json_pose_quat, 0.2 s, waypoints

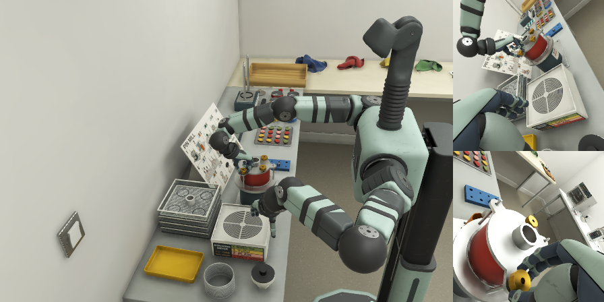R 521 -163 212, -1 -1 -100, -80 -60 1, 18, tips 11 23 104, 20 55 105, 5 53 105, -9 36 47. L 387 202 294, 0 0 -100, -50 87 0, 81, tips 13 11 103, 18 -89 104, 3 -90 105, -11 -90 102. Base. Camera 290 1048 1118, 20 -81 -55, -98 -20 -5
{"right": {"position": [0.521, -0.163, 0.212], "rotation": [0.007, 0.895, -0.447, -0.003], "gripper": 0.018, "thumb": [0.011, 0.023, 0.104], "index": [0.020, 0.055, 0.105], "middle": [0.005, 0.053, 0.105], "ring": [-0.009, 0.036, 0.047]}, "left": {"position": [0.387, 0.202, 0.294], "rotation": [0.001, -0.257, 0.967, 0.000], "gripper": 0.081, "thumb": [0.013, 0.011, 0.103], "index": [0.018, -0.089, 0.104], "middle": [0.003, -0.090, 0.105], "ring": [-0.011, -0.090, 0.102]}, "base": [0.000, 0.000, 0.000]}

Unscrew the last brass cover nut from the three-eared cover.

{"right": {"position": [0.523, -0.162, 0.214], "rotation": [0.001, 0.885, -0.466, 0.000], "gripper": 0.017, "thumb": [0.011, 0.022, 0.104], "index": [0.020, 0.056, 0.105], "middle": [0.005, 0.054, 0.105], "ring": [-0.009, 0.035, 0.047]}, "left": {"position": [0.387, 0.201, 0.294], "rotation": [0.001, -0.251, 0.968, 0.003], "thumb": [0.013, 0.010, 0.103], "index": [0.018, -0.090, 0.104]}, "base": [0.000, 0.001, 0.000]}
